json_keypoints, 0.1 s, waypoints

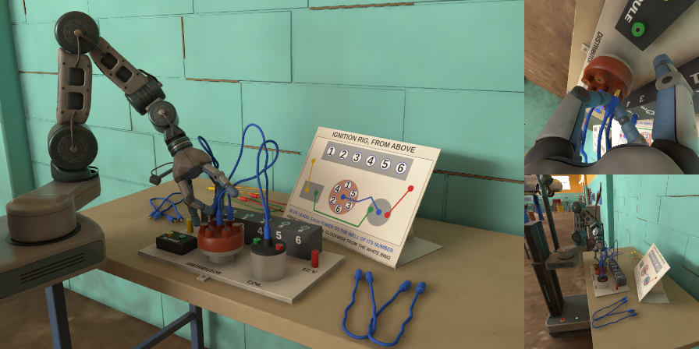R 395 -191 118, 5 -59 -81, 100 -3 8, 9, tips 0 -14 156, 97 0 156, 0 14 156, -97 0 155. Base. Camera -397 -1076 529, 71 65 -27, 67 -74 -2
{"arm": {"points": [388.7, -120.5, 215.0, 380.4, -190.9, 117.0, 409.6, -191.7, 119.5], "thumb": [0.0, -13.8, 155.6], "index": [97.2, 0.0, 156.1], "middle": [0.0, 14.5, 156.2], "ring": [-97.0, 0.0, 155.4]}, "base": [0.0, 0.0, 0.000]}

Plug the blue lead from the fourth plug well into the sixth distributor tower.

{"arm": {"points": [389.7, -118.8, 195.1, 385.8, -188.2, 96.7, 405.7, -188.6, 98.3], "thumb": [0.0, 5.8, 143.9], "index": [96.9, 0.0, 156.2], "middle": [0.0, -16.6, 135.2], "ring": [-96.9, 0.0, 155.5]}, "base": [0.1, 0.0, 0.000]}
